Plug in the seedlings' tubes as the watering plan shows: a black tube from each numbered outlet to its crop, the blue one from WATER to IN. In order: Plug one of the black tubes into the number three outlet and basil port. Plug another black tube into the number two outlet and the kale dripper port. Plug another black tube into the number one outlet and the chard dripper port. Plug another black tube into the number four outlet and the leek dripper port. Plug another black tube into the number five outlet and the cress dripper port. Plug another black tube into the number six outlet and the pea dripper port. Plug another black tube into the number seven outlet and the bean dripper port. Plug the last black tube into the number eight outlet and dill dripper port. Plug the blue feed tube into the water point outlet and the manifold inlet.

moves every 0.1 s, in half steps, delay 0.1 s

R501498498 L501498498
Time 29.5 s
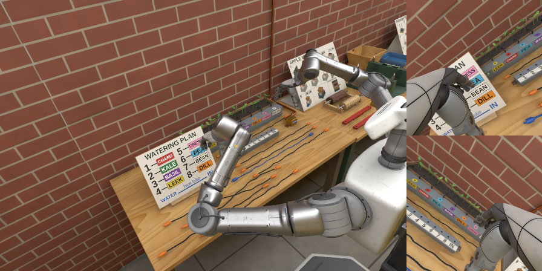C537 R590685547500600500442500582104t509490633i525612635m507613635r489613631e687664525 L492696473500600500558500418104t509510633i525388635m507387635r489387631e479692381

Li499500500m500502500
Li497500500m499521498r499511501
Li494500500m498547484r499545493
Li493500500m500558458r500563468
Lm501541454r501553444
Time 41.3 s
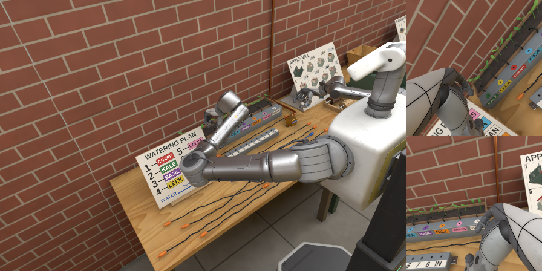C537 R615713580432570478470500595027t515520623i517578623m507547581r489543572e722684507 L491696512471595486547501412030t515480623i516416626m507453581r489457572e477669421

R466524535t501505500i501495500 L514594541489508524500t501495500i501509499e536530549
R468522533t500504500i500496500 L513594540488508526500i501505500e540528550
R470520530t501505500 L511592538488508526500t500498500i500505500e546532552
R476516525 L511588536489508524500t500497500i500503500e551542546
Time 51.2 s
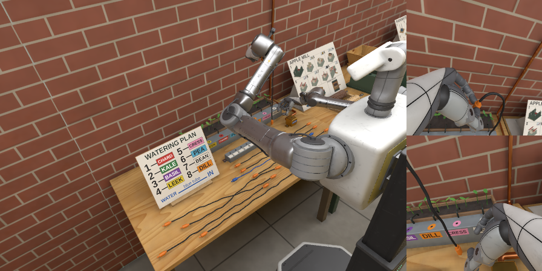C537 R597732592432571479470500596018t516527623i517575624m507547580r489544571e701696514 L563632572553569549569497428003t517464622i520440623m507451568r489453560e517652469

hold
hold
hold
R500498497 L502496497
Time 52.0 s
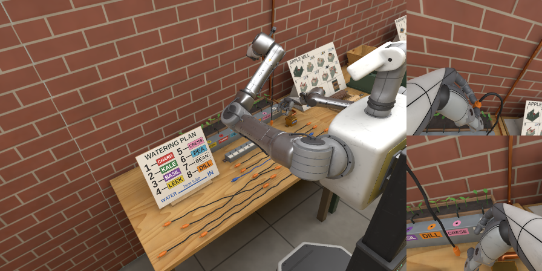C537 R597732592432571479470500596018t516527623i517575624m507547580r489544571e701697514 L565630573554569549569497428003t517464622i520439623m507451568r489453560e518651470

R498500496 L514480505502498497500e501470506
L515476506501498496500e500466503
R497500498 L515476506502500494500e507470508
R497502498 L516476505502500497500e511476508
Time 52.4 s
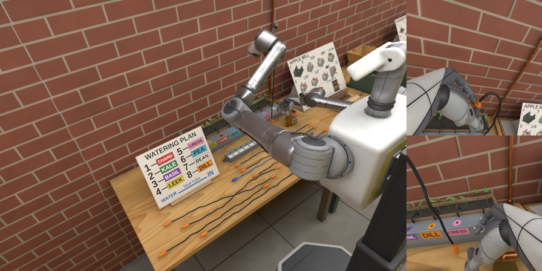C537 R597733592432571479470500596018t516527623i517575624m507547580r489544571e700697514 L568626575555567550570496429003t517464622i520439623m507451568r489453560e518644471

R496502495 L514478505502498497500e506474505
L510478503e505474504
R498498496 L506482499501500498500e500478500
L502486497
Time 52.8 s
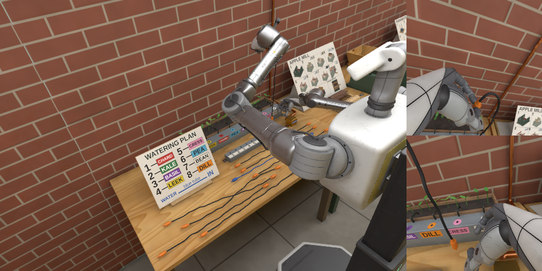C537 R596734592432571479470500596018t516527623i517575624m507547580r489544571e700697513 L571622577556565551570495429003t517464622i520439623m507451568r489453560e519639472

R497498498 L498488496
L498490496
R498498496
R498498496 L501494496
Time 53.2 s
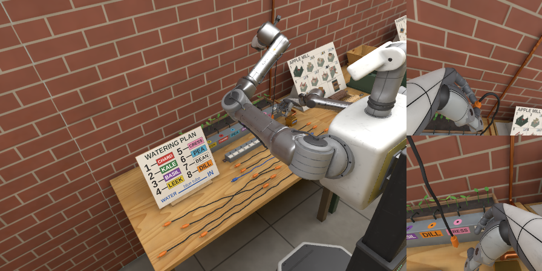C537 R596734592432571479470500596018t516527623i517575624m507547580r489544571e700698513 L571620577556565551570495429003t517464622i520439623m507451568r489453560e519638472

hold
hold
hold
hold
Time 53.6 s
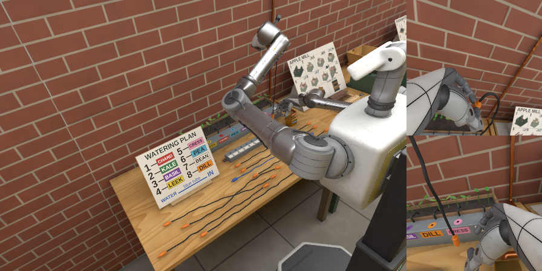C537 R596734592432571479470500596018t516527623i517575624m507547580r489544571e699698513 L571620577556565551570495429003t517464622i520439623m507451568r489453560e519637472

hold
hold
hold
hold
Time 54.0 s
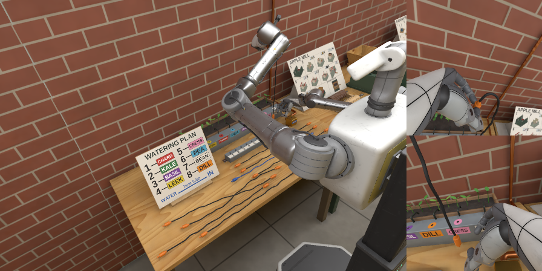C537 R595734592432571479470500596018t516527623i517575624m507547580r489544571e699698513 L571620577556565551570495429003t517464622i520439623m507451568r489453560e519637472

hold
hold
hold
hold
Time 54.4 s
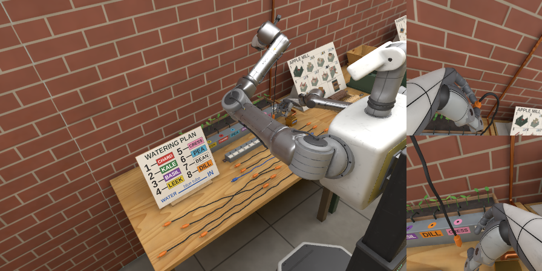C537 R596734592432571479470500596018t516527623i517575624m507547580r489544571e699698513 L571620577556565551570495429003t517464622i520439623m507451568r489453560e519637472

hold
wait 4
R494500495
R488502493499500504500
R479504492498500506500
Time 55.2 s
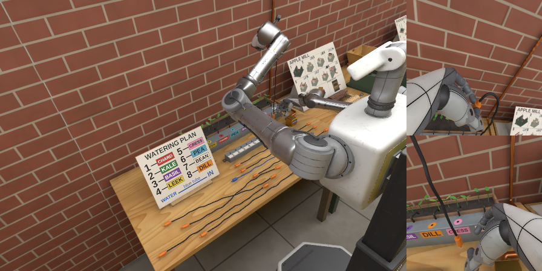C537 R595734591432570479470500596018t516527623i517575624m507547580r489544571e699698513 L571620577556565551570495429003t517464622i520439623m507451568r489453560e519637472

R473506490498500506500
R473506490
R474504491
R479500492
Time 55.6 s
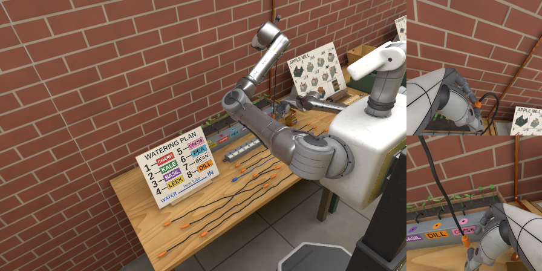C537 R590736590430568478470500595018t516527623i517575624m507547580r489544571e696701513 L571620577556565551570495429003t517464622i520439623m507451568r489453560e519637472

R483498492
R489498492
R492498494
hold
